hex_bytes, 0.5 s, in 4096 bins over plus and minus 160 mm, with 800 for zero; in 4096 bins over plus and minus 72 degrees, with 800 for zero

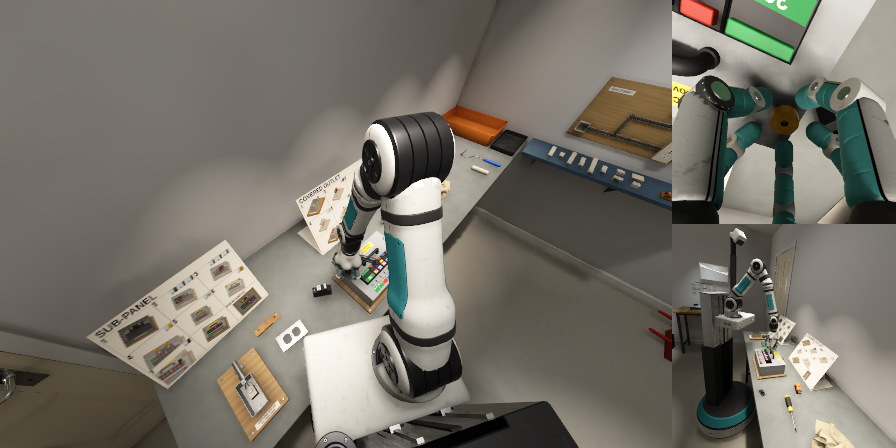R 48 802 425, 0 100 0, -96 1 -27, 42, tips 0 -29 146, 28 -10 146, 17 23 146, -17 24 146, -28 -9 146. Base. Camera 921, 0 77 64, 100 0 0

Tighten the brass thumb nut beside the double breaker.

8018028057FC7FF1D2BAA800800800800800800800800800800800800800800800800800800
